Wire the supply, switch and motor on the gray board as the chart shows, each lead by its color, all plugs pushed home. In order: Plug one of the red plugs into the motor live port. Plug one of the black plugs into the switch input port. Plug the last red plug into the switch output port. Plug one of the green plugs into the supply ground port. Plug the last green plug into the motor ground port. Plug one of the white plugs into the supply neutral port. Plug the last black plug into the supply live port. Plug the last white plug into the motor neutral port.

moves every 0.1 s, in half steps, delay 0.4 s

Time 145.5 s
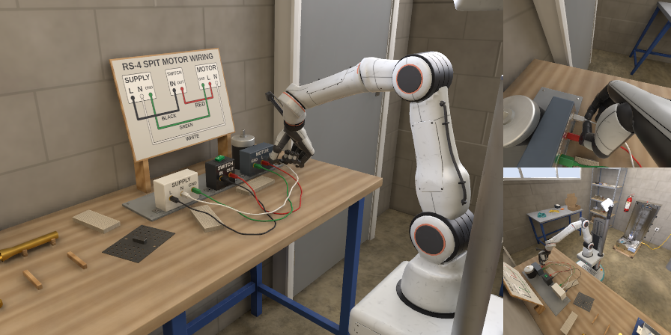C521 R519634597450586511570532564000t523555654i526576656m509561602r486557591l470556582e592541487

R489496506m500500496r499501496l500501497
hold
R491498508m500500496r499501497l500501497
Rr500501498
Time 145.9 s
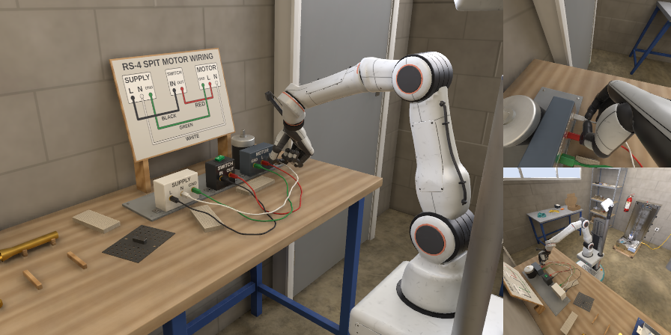C521 R519634597450586511570532564000t523556654i526576656m509561597r486557586l470557577e592541487

R495496503t503507496i502492495m500500501r500500501l501500501
R499498502t502498499i500503498m500500506r500499506l500499502
R500498500t502491501i499510500m499500513r500499511l501498506
R503496500t501490502i498510501
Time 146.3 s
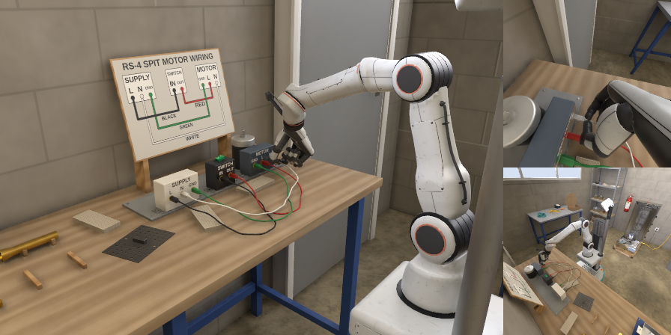C521 R519634597450586512570532564000t522556654i526576656m509562592r486558582l469559574e592541487

R504496498t501493501i499508501l500499503
Rt500498500i499502500m500501503r500500503l500499502
R503498497l500500502
Ri500499500l500500502
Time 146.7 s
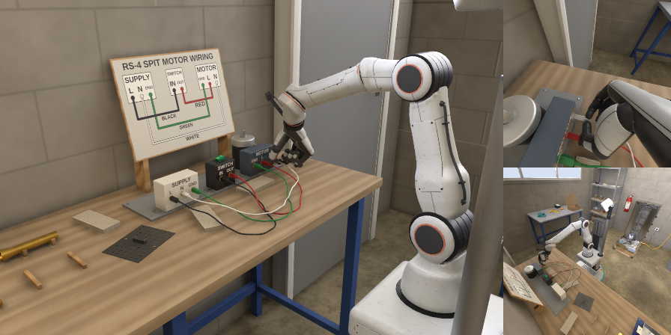C521 R519634597450586512569532565001t524550654i526583656m509561601r486557590l470557578e592541487

Rl500500503
hold
hold
Rl501500501
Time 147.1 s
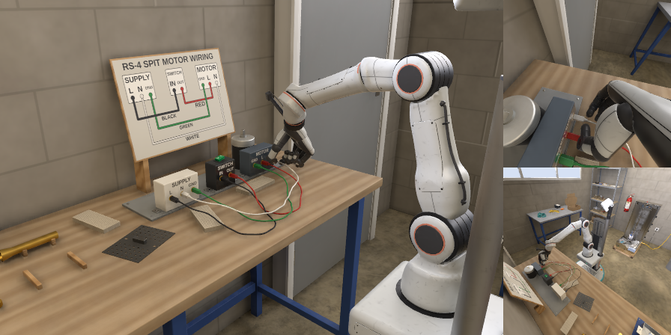C521 R519634597450586511570532565008t524546655i525588657m509562605r486557594l470556581e592541486

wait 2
R516476490t500498500i500501500
R530454478t500497500i499503500
R535444451t500492500i499508500
R525450423500498497500t500491501i499509500
R498454408505494491500i499506500
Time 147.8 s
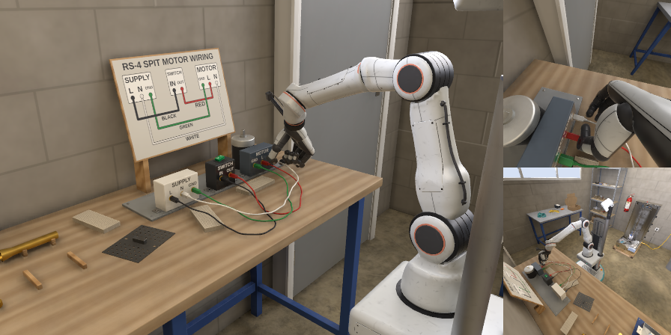C521 R519634597450586511570532565007t524546655i525588657m509562605r486557594l470556584e592541486

R472460401511490488500t499497500
R460466401511488488500
R457466401509488489500
R457468404508490491500
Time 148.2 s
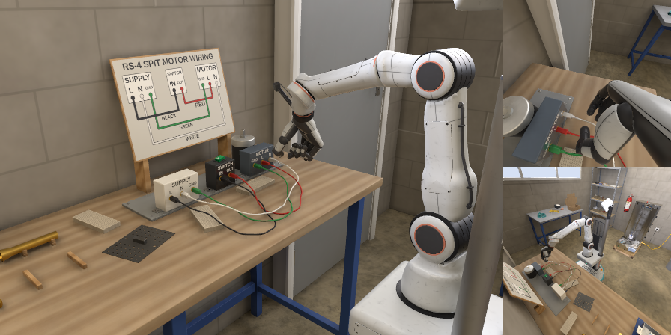C521 R525624587450586512569531565019t524539655i524595657m509562605r486557594l470556584e600538476

R454468401508490491500
R455468399508488491500
R455466399508488491500
R457468401508488491500
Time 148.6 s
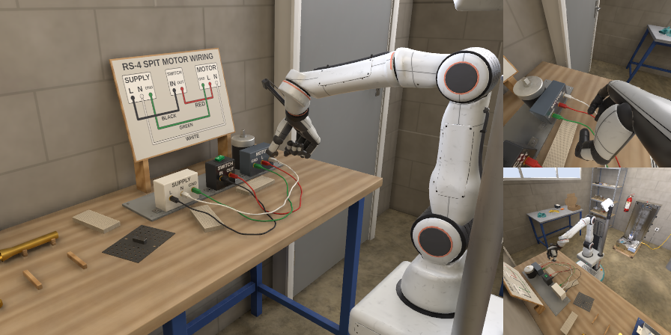C521 R519615566457589516567519572023t523536655i524597657m509562605r486557594l470556584e608537466

R457468406509490492500
R464474420508490494500
R474482442504492495500
R485492468
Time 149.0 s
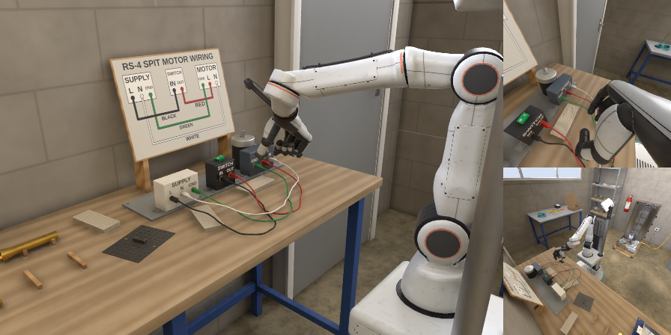C521 R510608545462590520562509578023t523536655i524597657m509562605r486557594l470556584e612537465

hold
R500500500
hold
hold
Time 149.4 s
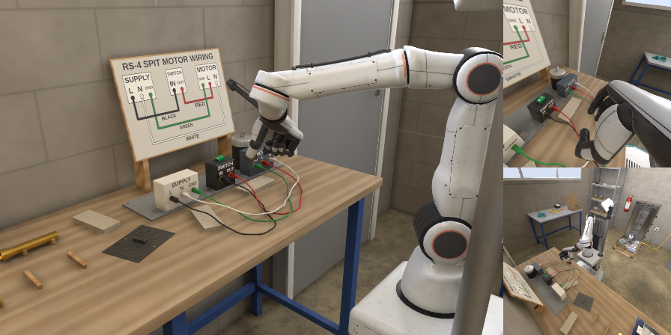C521 R502603529466591525558499582023t523536655i524597657m509562605r486557594l470556584e611537466

hold
hold
hold
hold
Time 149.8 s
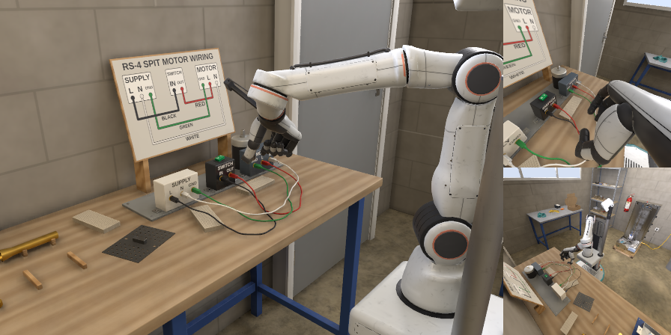C521 R502602527465591524557500582023t523536655i524597657m509562605r486557594l470556584e610537466

hold
hold
hold
hold
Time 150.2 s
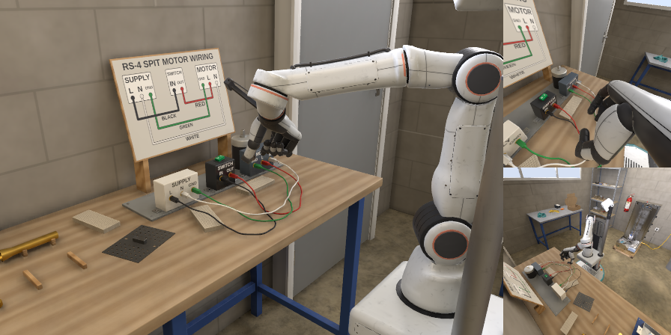C521 R502602527465591524557500582023t523536655i524597657m509562605r486557594l470556584e610537466

hold
hold
hold
hold
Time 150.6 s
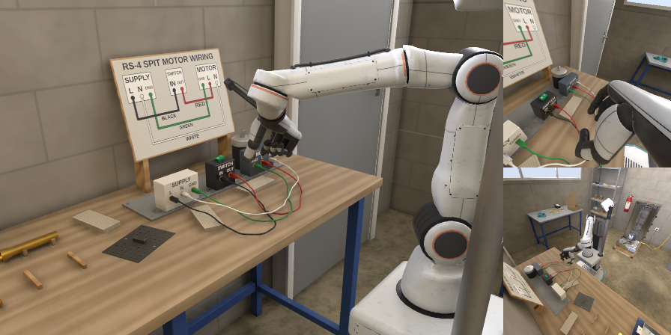C521 R502602527465591524557500582023t523536655i524597657m509562605r486557594l470556584e610537466

done
